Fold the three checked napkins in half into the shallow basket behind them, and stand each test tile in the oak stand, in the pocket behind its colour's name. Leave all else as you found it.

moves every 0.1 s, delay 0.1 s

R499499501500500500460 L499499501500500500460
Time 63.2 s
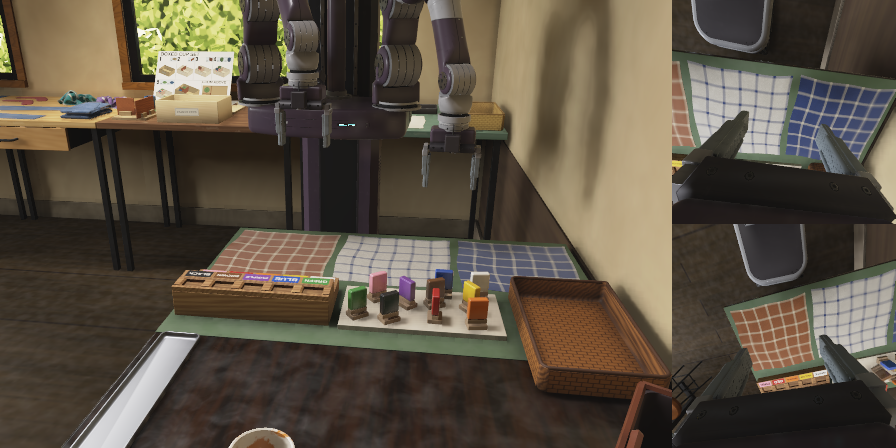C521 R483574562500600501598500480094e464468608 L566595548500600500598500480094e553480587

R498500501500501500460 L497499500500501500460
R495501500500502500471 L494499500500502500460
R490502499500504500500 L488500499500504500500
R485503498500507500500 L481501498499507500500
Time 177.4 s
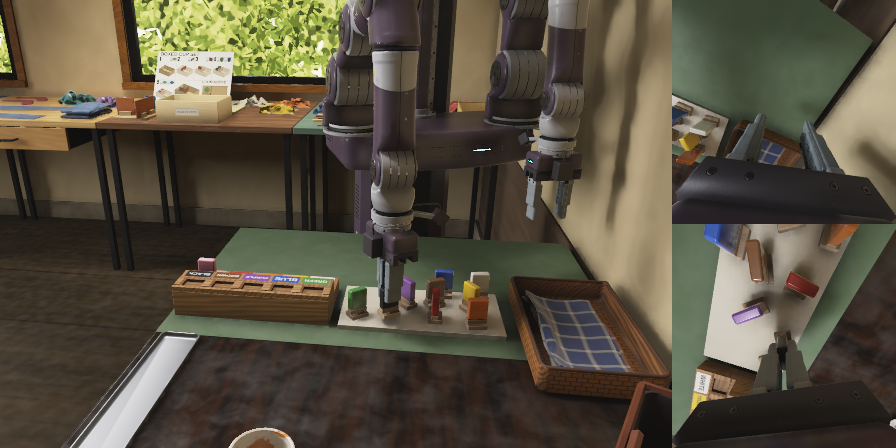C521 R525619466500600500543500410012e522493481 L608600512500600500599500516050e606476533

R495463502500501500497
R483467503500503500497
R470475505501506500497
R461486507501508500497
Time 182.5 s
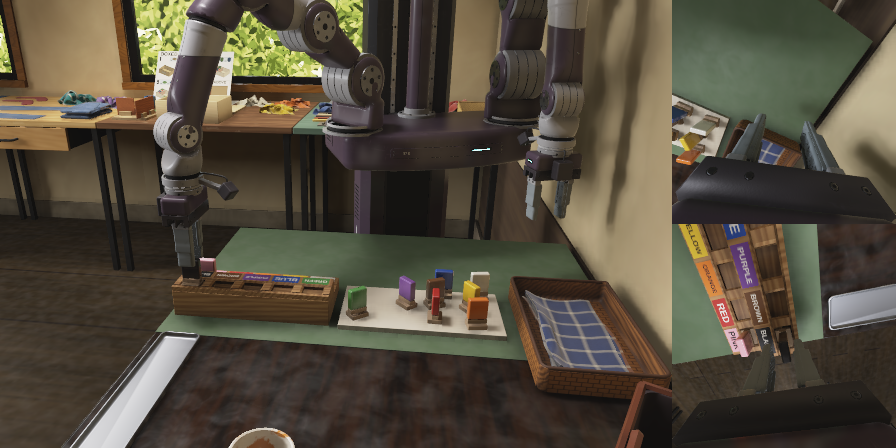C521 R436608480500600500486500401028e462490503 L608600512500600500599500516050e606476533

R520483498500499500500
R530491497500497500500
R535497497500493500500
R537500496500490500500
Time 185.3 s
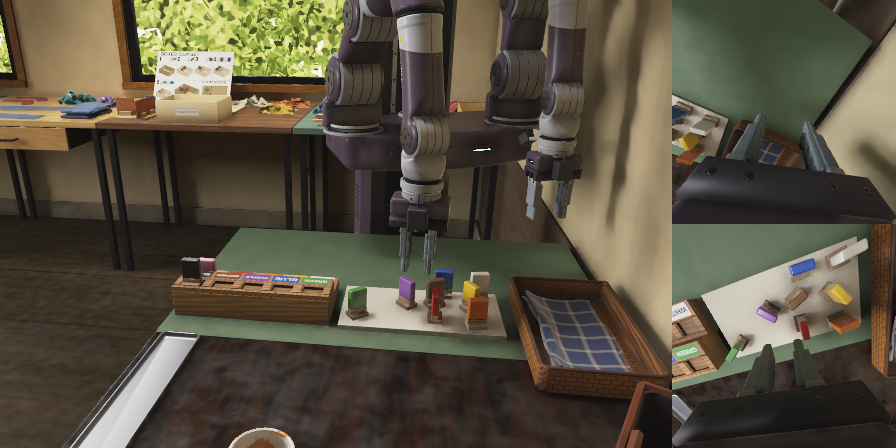C521 R536607467499600500597501474028e530485490 L608600512500600500599500516050e606476533

R517509498
R510510499
R504509500
R501506501
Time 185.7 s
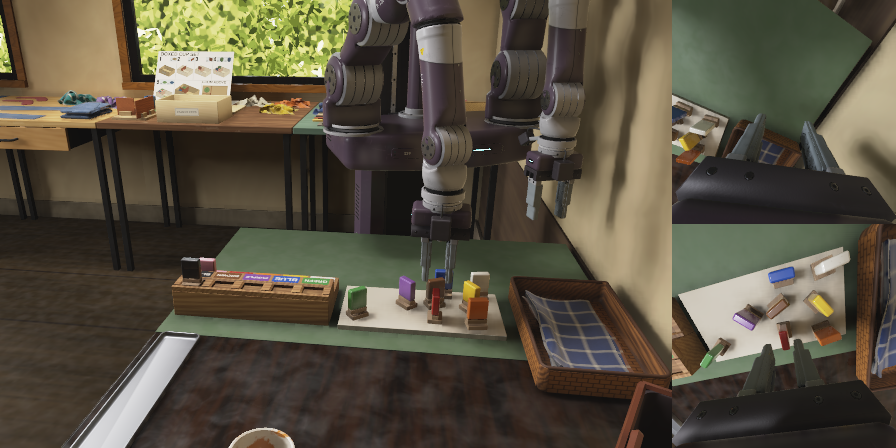C521 R545612466500600500598500481028e536489489 L608600512500600500599500516050e606476533

hold
hold
R500499500
hold
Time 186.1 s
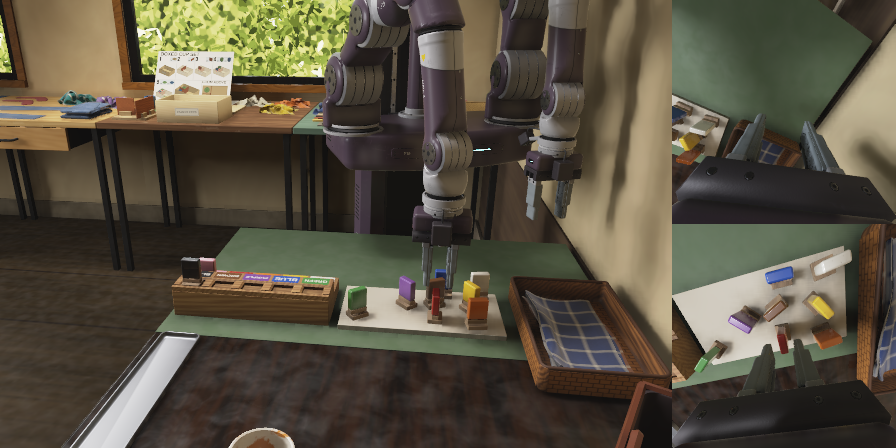C521 R545613466500600500598500481028e536490488 L608600512500600500599500516050e606476533

hold
R499501501
R499502501
R499505501
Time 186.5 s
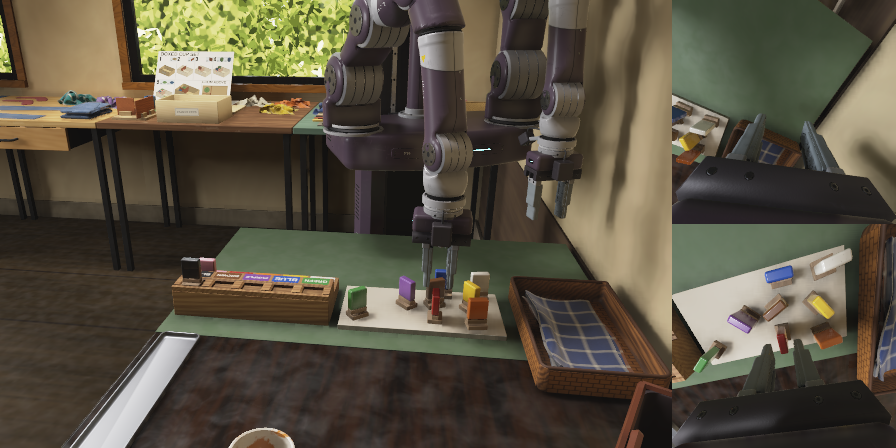C521 R545614466500600500598500481028e536490488 L608600512500600500599500516050e606476533

R499508501
R499510501
R499511500
R500512500
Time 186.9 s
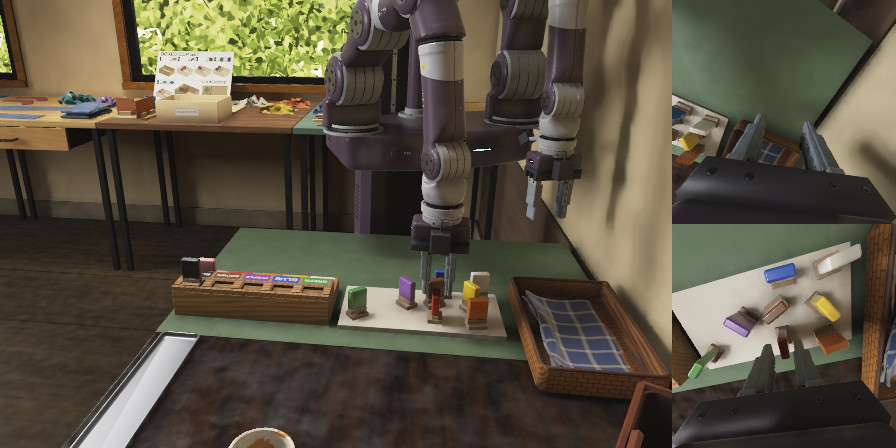C521 R545618466500600500598500481028e537493486 L608600512500600500599500516050e606476533

R500512501
R500508501
R499505500
R499502500
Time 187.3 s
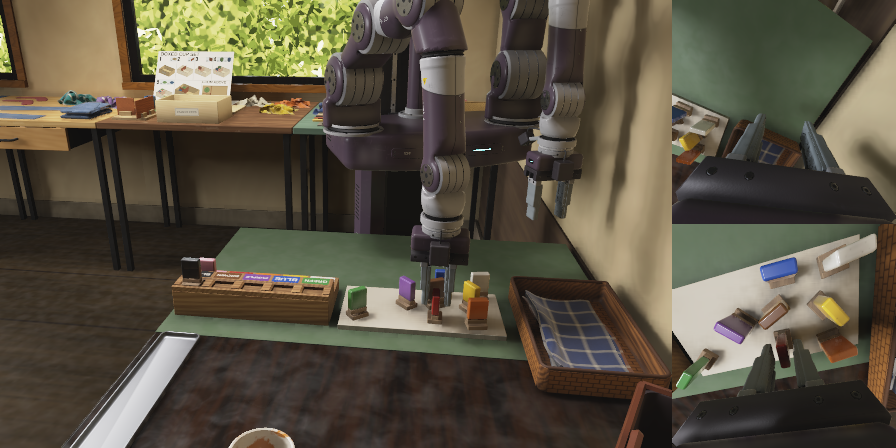C521 R545622466500600500598500481028e538498484 L608600512500600500599500516050e606476533

hold
hold
R500499501500500500496
hold
R500499501500500500496
